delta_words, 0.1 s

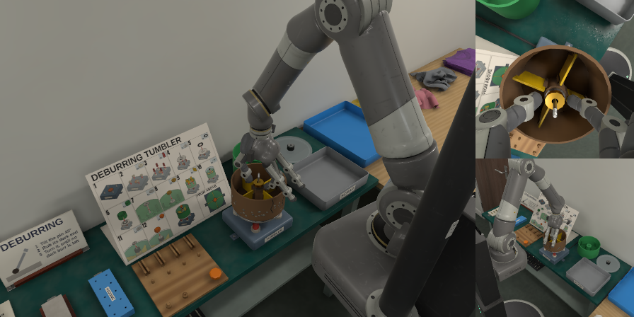R 58 816 880, 0 100 0, 88 0 -48, 40, tips 0 -33 176, 30 125 157, 0 30 178, -30 122 159. Base. Camera 1812, 0 64 77, 100 1 0

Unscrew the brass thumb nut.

R right 0 tipaway 0 close 14t500510500m500491500r500502498 B500500500
